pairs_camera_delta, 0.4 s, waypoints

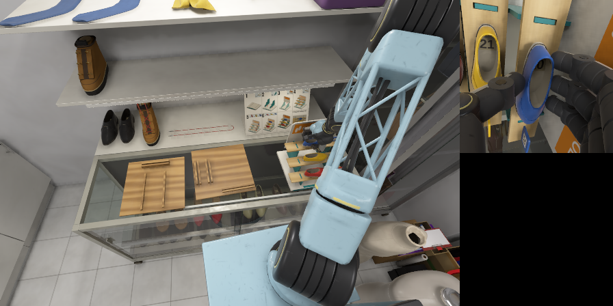R 427 -61 1099, -2 26 96, -28 -93 25, 27, tips 0 -25 175, 30 23 177, 0 25 178, -30 23 177. Base. Head -12 53. Camera 1960, 0 -60 -80

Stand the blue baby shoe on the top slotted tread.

position x=+0 y=+6 z=+7 grip=-15 thumb thumb_x=+0 thumb_y=+8 thumb_z=-2 index index_x=+0 index_y=-3 index_z=-1 middle middle_x=+0 middle_y=-5 middle_z=-1 ring ring_x=+0 ring_y=-3 ring_z=-1
